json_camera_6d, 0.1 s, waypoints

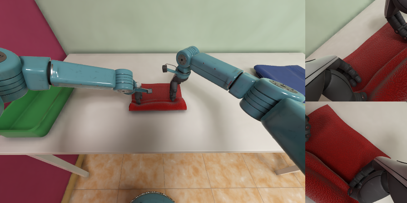R 103 -14 619, -9 96 27, 0 -27 96, 0, tips 17 41 123, 21 56 125, 4 55 124. L -68 -9 621, 9 69 72, 0 72 -70, 24, tips 15 -28 124, 21 -67 125, 4 -67 125. Base. Head 0 50. Camera 1292, 0 -64 -77
{"right": {"position": [0.103, -0.014, 0.619], "rotation": [-0.996, -0.082, -0.027, -0.004, -0.271, 0.963], "gripper": 0.000, "thumb": [0.017, 0.041, 0.123], "index": [0.021, 0.056, 0.125], "middle": [0.004, 0.055, 0.124]}, "left": {"position": [-0.068, -0.009, 0.621], "rotation": [0.996, -0.063, -0.059, 0.005, 0.718, -0.696], "gripper": 0.024, "thumb": [0.015, -0.028, 0.124], "index": [0.021, -0.067, 0.125], "middle": [0.004, -0.067, 0.125]}, "base": [0.000, 0.000, 0.000], "head": [-0.002, 0.872]}

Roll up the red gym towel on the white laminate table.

{"right": {"position": [0.104, -0.015, 0.619], "rotation": [-0.996, -0.082, -0.026, -0.003, -0.271, 0.963], "gripper": 0.000, "thumb": [0.017, 0.051, 0.119], "index": [0.020, 0.048, 0.122], "middle": [0.004, 0.052, 0.123]}, "left": {"position": [-0.068, -0.006, 0.620], "rotation": [0.996, -0.065, -0.057, 0.005, 0.694, -0.720], "gripper": 0.017, "thumb": [0.015, -0.030, 0.125], "index": [0.021, -0.062, 0.125], "middle": [0.004, -0.063, 0.125]}, "base": [0.000, 0.000, 0.000], "head": [-0.006, 0.871]}
